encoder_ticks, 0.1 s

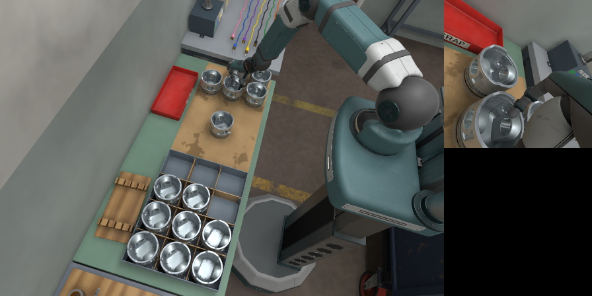R joints 48 80 83 -19 -14, 456 -433 125, -11 -10 -99, 80 -60 -3, 81, tips 15 -1 124, 21 64 125, 5 125 121. Torso joints 959. Base. Camera 391 491 1069, 3 -51 -86, -96 -27 12
2596,2958,2995,1830,1886,81,15,-1,124,21,64,125,5,125,121,959,0,0,2048

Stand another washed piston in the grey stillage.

2595,2979,2976,1829,1887,81,15,-1,124,21,65,125,5,125,121,959,0,0,2048
